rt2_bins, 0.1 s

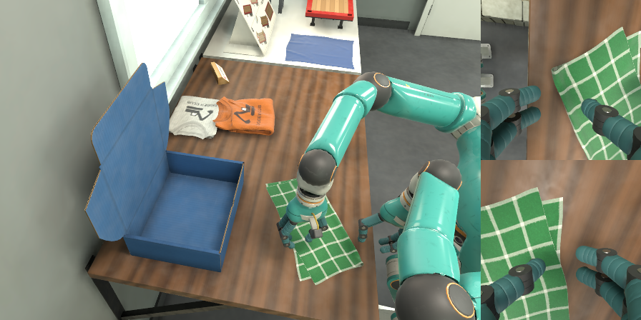R 524 121 84, 1 7 -100, 94 34 3, 29, tips 0 -24 146, 12 22 147, -12 22 147. L 349 97 85, 27 6 -96, 96 1 27, 39, tips 0 29 145, 12 -27 147, -12 -27 147. Base. Camera 594 598 825, 11 -69 -72, -98 -17 1

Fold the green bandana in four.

0 128 123 129 128 128 139 189 128 128 128 128 129 128 128 129 128 129 131 128 128 129 121 171 128 128 128 128 128 128 128 128 128 128 128 128
